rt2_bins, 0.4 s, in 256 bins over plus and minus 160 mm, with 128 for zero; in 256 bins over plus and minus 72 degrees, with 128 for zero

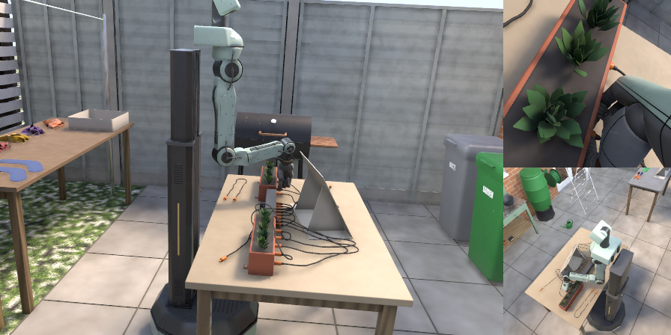R 358 168 26, -11 -40 -91, 18 89 -42, 2, tips 18 40 128, 24 69 132, 8 54 76, -13 52 68. Base. Camera 341 -1944 803, -6 95 -30, 100 8 5

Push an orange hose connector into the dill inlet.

0 129 132 136 128 128 128 234 129 121 128 127 135 127 128 128 131 129 127 130 128 128 128
